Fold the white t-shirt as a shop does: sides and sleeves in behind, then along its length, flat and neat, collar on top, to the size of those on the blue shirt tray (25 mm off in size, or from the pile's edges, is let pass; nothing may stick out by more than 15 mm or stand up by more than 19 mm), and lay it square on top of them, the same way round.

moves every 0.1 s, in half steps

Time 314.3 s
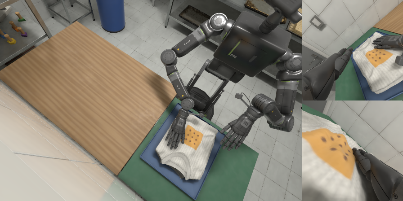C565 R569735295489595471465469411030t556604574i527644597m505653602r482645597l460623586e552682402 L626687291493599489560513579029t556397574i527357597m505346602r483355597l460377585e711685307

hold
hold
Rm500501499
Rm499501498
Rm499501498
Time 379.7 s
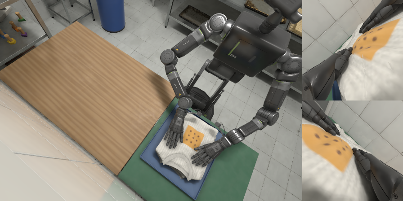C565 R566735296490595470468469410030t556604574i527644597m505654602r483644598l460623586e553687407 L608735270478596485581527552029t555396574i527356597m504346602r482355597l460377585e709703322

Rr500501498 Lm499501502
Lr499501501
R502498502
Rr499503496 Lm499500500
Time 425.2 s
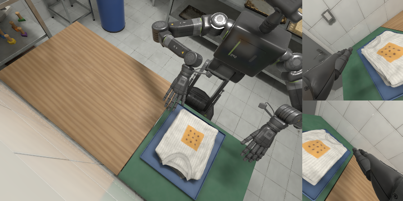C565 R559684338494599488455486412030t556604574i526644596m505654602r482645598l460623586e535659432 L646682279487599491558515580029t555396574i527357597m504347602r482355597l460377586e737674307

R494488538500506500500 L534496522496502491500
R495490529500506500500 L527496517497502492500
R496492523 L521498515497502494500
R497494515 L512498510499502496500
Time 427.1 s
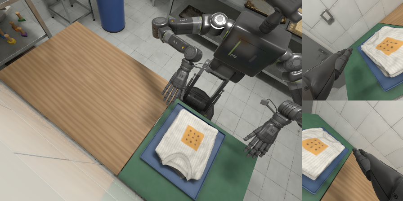C565 R558682344493599488452486413030t556604574i526644596m505654602r482645598l460623586e534657438 L652682282492599490560513579029t555396574i527357597m504347602r482355597l460377586e742672308

hold
Lt501501500i500501500
Lt514511506i499506507m500503504r500501501
Lt523537523i497514513m500514512r502508508l501502502
Lt510567541i495528522m500529520r503519516l503504505
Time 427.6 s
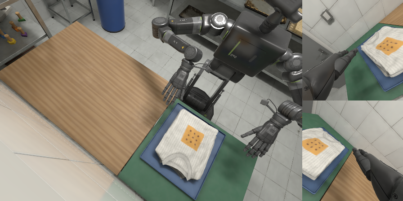C565 R558682344493599488452486413030t556604574i526644596m505654602r482645598l460623586e534657438 L652682282492599490560513579040t574417588i525367607m504356610r483360602l461378587e742672308

Lt473587544i496528519m500534517r504527519l507510511
Lt441582527r504527515l510518515
Li499512505m500515504l508513511
Lt474525498m500511502r501511504l504507505
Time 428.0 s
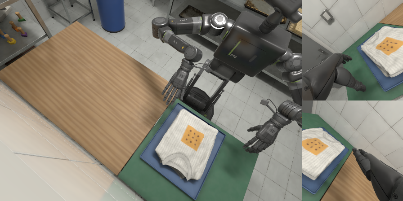C565 R558682344493599488452486413030t556604574i526644596m505654602r482645598l460623586e534657438 L652682282492599490560513579096t522507625i521393623m504387624r487390620l471395602e742672308

Lt494510497l501501501
Lt495504499i500501501
Li500501501
Rt503498501i500498502m500499501 Li500500501
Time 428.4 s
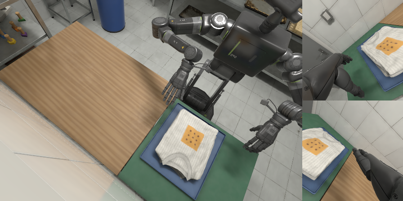C565 R558682344493599488452486413030t556604574i526644597m505654602r482645598l460623586e534657438 L652682282492599490560513579096t516513623i521394624m505394625r487393622l471396602e742672308

Rt518481512i499490511m500493507r500498502
Rt521453530i497479519m499479516r502489510l502497503
Rt500425544i496472521m499469518r503480517l505495507
Rt457410539i496474516m499469514r504474518l509488512
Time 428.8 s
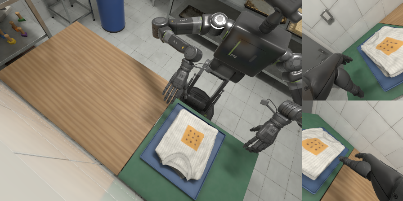C565 R558682344493599488452486413061t572547612i523619618m504627620r485630611l463619590e534657438 L652682282492599490560513579096t515513623i521395625m505394625r487393622l472396602e742672308

Rt445428522i498483509m500477509r503480511l509487512
Rt456462505i499491504m500484504r502484507l506491508
Rt479481497r501489504
Rt491492498l502496503
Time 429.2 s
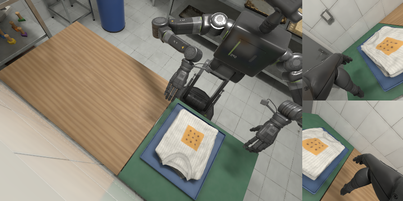C565 R558682344493599488452486413096t519491624i521606624m504607625r487609621l471606601e534657438 L652682282492599490560513579096t515513623i521395625m505394625r487393622l472396602e742672308

Rt495495498
hold
hold
hold
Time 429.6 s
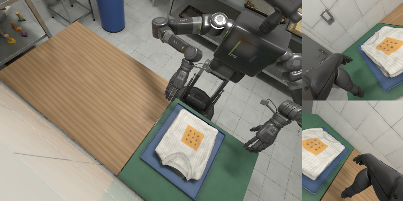C565 R558682344493599488452486413096t515488623i521606624m504607625r487607622l472604602e534657438 L652682282492599490560513579096t515513623i521395625m505394625r487393622l472396602e742672308

hold
hold
hold
hold
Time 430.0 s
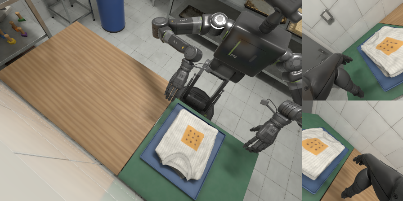C565 R558682344493599488452486413096t515488623i521606624m504607625r487607622l472604602e534657438 L652682282492599490560513579096t515513623i521395625m505394625r487393622l472396602e742672308

hold
hold
hold
hold
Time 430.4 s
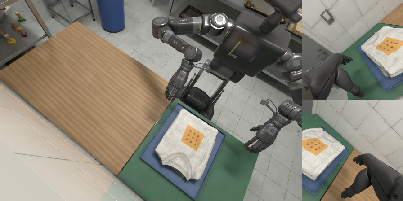C565 R558682344493599488452486413096t515488623i521606624m504607625r487607622l472604602e534657438 L652682282492599490560513579096t515513623i521395625m505394625r487393622l472396602e742672308

done
